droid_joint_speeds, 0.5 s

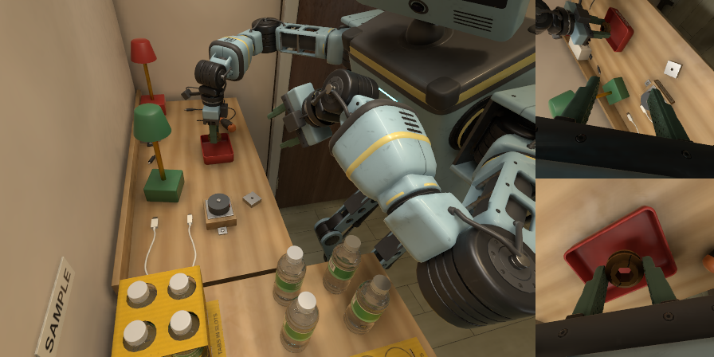R joints 107 58 -90 102 -96 83 -115, 499 -323 68, 0 0 -100, -35 -94 0, 43. L joints 113 36 -72 129 79 -63 -63, 410 -12 272, 25 -67 -70, -24 66 -71, 60. Torso joints 414. Base. Camera 651 497 631, -30 -68 -67, -94 34 7

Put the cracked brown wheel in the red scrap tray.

[-0.15, -0.06, -0.05, -0.06, -0.12, -0.15, 0.02, 0.66, 0.00, 0.00, 0.00, 0.00, 0.00, 0.00, 0.00, 0.45, 0.000, 0.000, 0.000, 0.000]
